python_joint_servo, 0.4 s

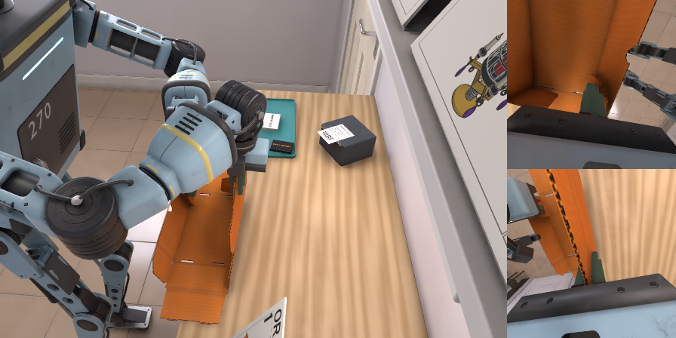R joints 93 22 -74 81 83 -101 -33, 518 -111 186, -5 2 -100, 100 0 -5, 3. L joints 76 15 -81 100 65 -95 -8, 386 1 50, 0 -2 -100, -100 1 0, 0. Torso joints 498. Base. Camera 613 -734 811, -7 74 -67, 99 10 0
right.servo_j([1.632, 0.389, -1.293, 1.410, 1.451, -1.771, -0.572])
right.gripper.move(0.003)
left.servo_j([1.327, 0.253, -1.419, 1.750, 1.139, -1.650, -0.137])
left.gripper.move(0.000)
torso.move(0.498)
base.move(0.000, 0.000, 0.000)

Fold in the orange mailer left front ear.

right.servo_j([1.621, 0.381, -1.301, 1.394, 1.461, -1.777, -0.580])
right.gripper.move(0.000)
left.servo_j([1.407, 0.361, -1.341, 1.858, 1.230, -1.678, -0.149])
